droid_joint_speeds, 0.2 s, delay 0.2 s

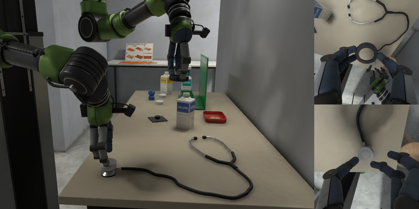R joints -13 -2 82 43 -91 69, 397 -55 62, 2 10 -99, 49 -87 -8, 44, tips 0 -27 145, 12 53 138, -12 15 139. L joints -4 0 113 26 -81 141, 497 143 248, 0 0 -100, 69 -72 0, 46, tips 0 32 145, 12 -31 147, -12 -31 146. Torso joints 811. Base. Camera 812 -499 344, -50 83 -25, 86 52 1

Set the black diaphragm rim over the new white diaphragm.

[0.56, -0.42, -0.05, 0.39, 0.24, -1.82, 0.62, 0.000, 0.000, 0.000, 0.000, 0.005, 0.002, 0.000, 0.008, 0.006, -0.43, -0.12, -0.26, 0.13, 0.26, -0.33, 0.76, 0.000, 0.000, 0.000, 0.000, 0.000, 0.000, 0.000, 0.000, 0.000, 0.000, 0.000, 0.000, 0.00]
